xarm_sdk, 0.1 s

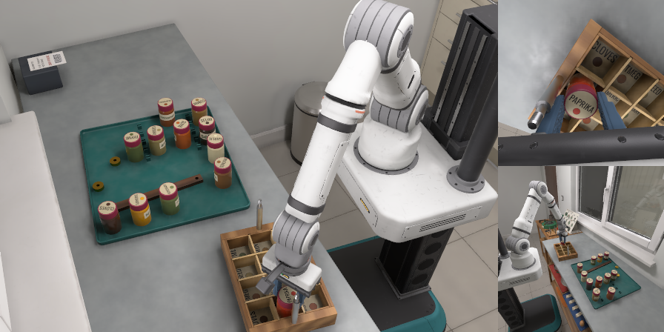R 443 288 86, 0 0 -100, 59 -80 0, 44. Base. Camera 714 812 1071, -23 -66 -71, -95 32 0
arm.set_servo_cartesian([443.3, 287.8, 86.0, 180.0, -0.3, 36.5])
arm.set_gripper_position(340)
base.move(0.0, 0.0, 0.0)

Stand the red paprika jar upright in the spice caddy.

arm.set_servo_cartesian([443.0, 287.4, 84.8, 180.0, -0.3, 36.5])
arm.set_gripper_position(420)
base.move(0.1, 0.0, 0.0)
